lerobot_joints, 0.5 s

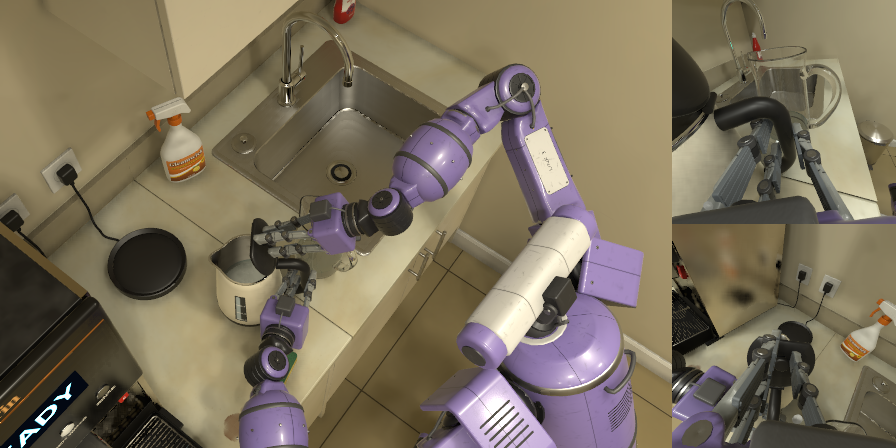R joints 150 58 -95 120 -124 51 -94, 612 132 1195, 71 49 -50, 55 -84 -4, 21. L joints 48 85 -22 119 137 -29 -55, 557 99 1026, 32 -90 -30, -93 -36 9, 23. Torso joints 388. Camera 210 599 2339, 25 -43 -87, -81 -59 7
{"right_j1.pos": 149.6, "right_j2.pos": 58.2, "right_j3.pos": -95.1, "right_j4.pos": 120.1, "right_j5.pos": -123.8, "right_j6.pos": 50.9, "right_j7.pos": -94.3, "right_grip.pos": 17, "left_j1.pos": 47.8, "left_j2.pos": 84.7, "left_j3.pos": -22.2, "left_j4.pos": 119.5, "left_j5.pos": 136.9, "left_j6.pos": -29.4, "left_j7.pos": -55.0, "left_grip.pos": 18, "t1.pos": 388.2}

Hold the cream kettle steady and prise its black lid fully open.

{"right_j1.pos": 141.9, "right_j2.pos": 62.3, "right_j3.pos": -92.0, "right_j4.pos": 131.8, "right_j5.pos": -149.4, "right_j6.pos": 57.4, "right_j7.pos": -79.6, "right_grip.pos": 0, "left_j1.pos": 48.0, "left_j2.pos": 85.1, "left_j3.pos": -22.3, "left_j4.pos": 119.8, "left_j5.pos": 136.4, "left_j6.pos": -29.2, "left_j7.pos": -55.1, "left_grip.pos": 0, "t1.pos": 388.6}
